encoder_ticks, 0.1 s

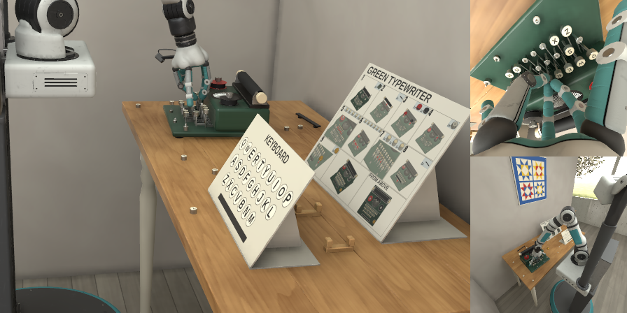R joints -28 19 130 -25 19 55, 476 179 85, 26 -2 -96, 96 -7 27, 5, tips 0 -10 147, 113 -37 129, 7 8 147, -7 9 147, -113 -36 129. Torso joints 669. Base. Camera 29 -1715 580, 27 90 -33, 96 -27 7
1734,2269,3526,1760,2266,2674,5,0,-10,147,113,-37,129,7,8,147,-7,9,147,-113,-36,129,669,0,0,2048

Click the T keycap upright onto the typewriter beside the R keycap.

1733,2281,3526,1750,2258,2687,4,0,-10,147,113,-37,129,6,8,146,-5,8,146,-113,-36,129,669,0,0,2048
